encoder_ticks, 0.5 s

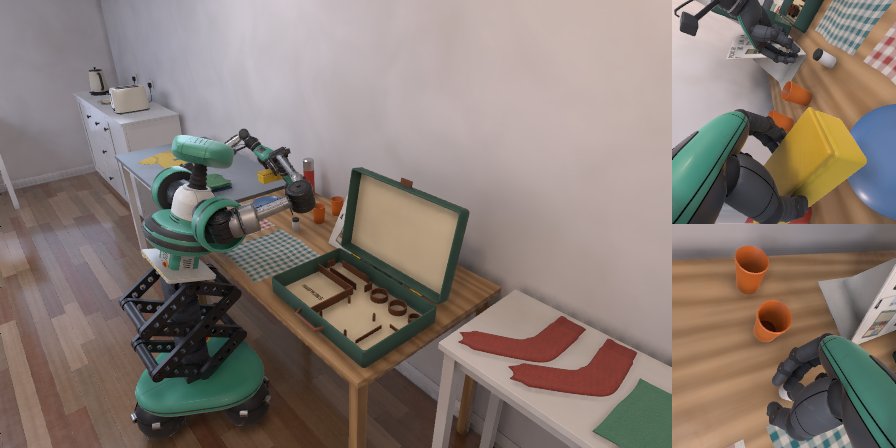R joints 122 24 -85 99 85 -102 123, 530 -5 137, -12 33 -94, 65 -69 -33, 18, tips 16 30 123, 23 62 124, 6 64 124, -10 40 66, -21 39 59. L joints 84 60 -39 87 113 -81 -73, 601 261 168, 39 -18 -90, 4 98 -18, 55, tips 16 -12 125, 24 -81 126, 6 -82 125, -10 -42 56, -22 -42 51. Torso joints 113. Base. Camera -482 -1553 973, 56 69 -47, 77 -64 -1
3431,2325,1079,3173,3011,889,3450,18,16,30,123,23,62,124,6,64,124,-10,40,66,-21,39,59,3000,2730,1600,3041,3336,1127,1214,55,16,-12,125,24,-81,126,6,-82,125,-10,-42,56,-22,-42,51,113,0,0,2048

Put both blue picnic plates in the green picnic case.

3400,2133,1084,2942,3061,884,3654,19,14,30,124,23,64,125,6,64,125,-10,40,66,-21,39,60,2990,2799,1636,3038,3392,1076,1183,41,16,-36,121,23,-69,124,6,-70,123,-11,-42,56,-21,-42,51,113,0,0,2048
